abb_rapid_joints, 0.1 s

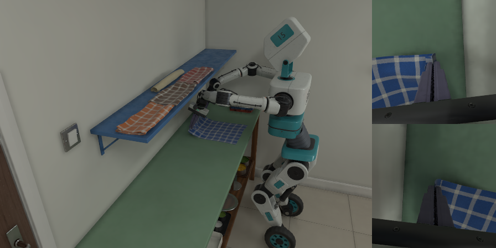R joints 98 13 -113 64 90 -60 -41, 662 -79 66, 38 3 -93, -92 -9 -38, 3. L joints 101 25 -115 78 84 -61 -28, 638 159 66, 38 4 -92, 92 8 38, 3. Torso joints 294. Base. Camera -185 1813 999, 41 -79 -44, -89 -45 -4
T_ROB_R: MoveAbsJ [98.4,12.6,-112.6,64.3,89.5,-59.8,-40.8], vmax, fine, tool0;
T_ROB_R: g_MoveTo 2.7;
T_ROB_L: MoveAbsJ [101.5,24.6,-114.8,78.1,84.0,-61.2,-27.6], vmax, fine, tool0;
T_ROB_L: g_MoveTo 2.6;
Set_torso [293.6];
Set_base [0.0,0.0,0.0];

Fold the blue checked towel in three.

T_ROB_R: MoveAbsJ [99.7,12.7,-110.3,63.3,93.8,-65.4,-44.1], vmax, fine, tool0;
T_ROB_R: g_MoveTo 4.8;
T_ROB_L: MoveAbsJ [102.5,24.7,-112.4,76.2,90.0,-66.1,-32.3], vmax, fine, tool0;
T_ROB_L: g_MoveTo 4.5;
Set_base [0.3,-0.1,0.0];
